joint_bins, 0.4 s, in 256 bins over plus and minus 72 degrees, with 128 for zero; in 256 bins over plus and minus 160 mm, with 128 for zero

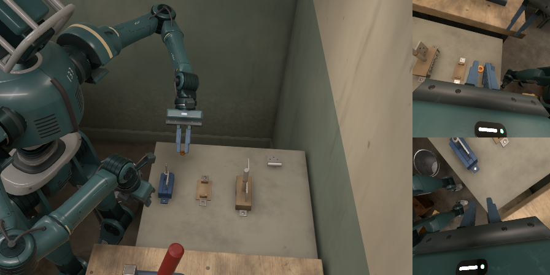R joints 80 32 -90 117 -102 72 -3, 375 -19 133, 5 29 -95, 100 -3 5, 25. L joints 62 80 -78 127 -78 35 -34, 394 182 168, 31 -70 -65, -92 -40 0, 14. Torso joints 462. Base. Camera 867 -610 1170, -31 62 -72, 89 46 2

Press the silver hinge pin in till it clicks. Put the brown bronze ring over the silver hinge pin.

128 128 128 128 128 128 128 58 119 127 124 132 130 125 112 22 128 128 128 128
